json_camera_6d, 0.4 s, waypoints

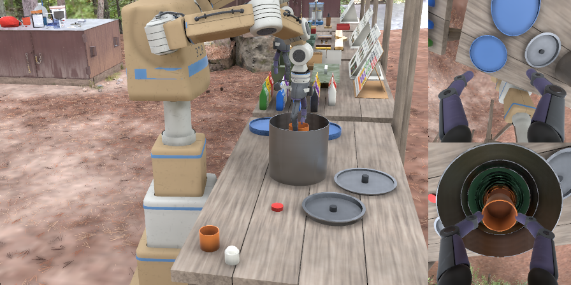R 281 -60 1634, 3 93 36, 44 -34 83, 59, tips 0 -38 146, 0 37 146. L 272 -279 1997, 3 93 36, 26 34 -90, 99, tips 0 58 146, 0 -57 147. Base. Camera 722, -3 -93 -36
{"right": {"position": [0.281, -0.060, 1.634], "rotation": [-0.896, -0.134, 0.422, 0.442, -0.341, 0.830], "gripper": 0.059, "thumb": [0.000, -0.038, 0.146], "index": [0.000, 0.037, 0.146]}, "left": {"position": [0.272, -0.279, 1.997], "rotation": [0.964, -0.118, 0.237, 0.263, 0.340, -0.903], "gripper": 0.099, "thumb": [0.000, 0.058, 0.146], "index": [0.000, -0.057, 0.147]}, "base": [0.000, 0.000, 0.000]}

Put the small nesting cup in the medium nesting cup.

{"right": {"position": [0.283, -0.020, 1.650], "rotation": [-0.901, -0.125, 0.416, 0.433, -0.342, 0.834], "gripper": 0.043, "thumb": [0.000, -0.022, 0.143], "index": [0.000, 0.014, 0.141]}, "left": {"position": [0.271, -0.279, 1.996], "rotation": [0.964, -0.118, 0.237, 0.263, 0.340, -0.903], "gripper": 0.098, "thumb": [0.000, 0.058, 0.146], "index": [0.000, -0.058, 0.147]}, "base": [0.000, 0.000, 0.000]}
